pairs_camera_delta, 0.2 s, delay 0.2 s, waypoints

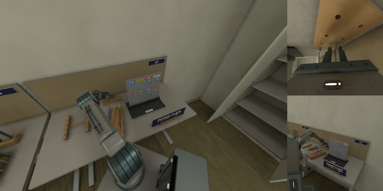R -355 13 1086, 44 7 89, -81 -40 43, 22. Base. Head -69 43. Camera 787, 0 -73 -68

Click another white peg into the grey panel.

position x=+1 y=+0 z=+3 rotation rx=+0.0 ry=+0.0 rz=+0.1 grip=-3 | base forward=+0 left=+0 turn_left=+0.1 | head pan=+0.2 tilt=+0.0
